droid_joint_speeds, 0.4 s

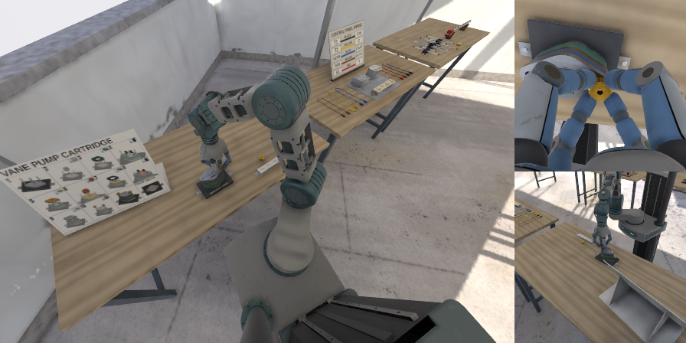R joints 39 -75 16 111 0 54 149, 479 103 110, 0 0 -100, -40 -92 0, 21, tips 0 -20 157, 20 0 157, 0 20 158, -20 0 157. Torso joints 579. Base. Camera 5 134 719, 51 -23 -83, -41 -91 0

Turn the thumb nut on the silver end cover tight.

[0.00, 0.00, 0.00, 0.00, 0.00, 0.00, 0.01, 0.84, 0.000, -0.044, 0.019, 0.059, 0.000, 0.028, 0.000, 0.064, 0.033, -0.062, 0.000, 0.031, 0.000, 0.000, 0.000, 0.000]
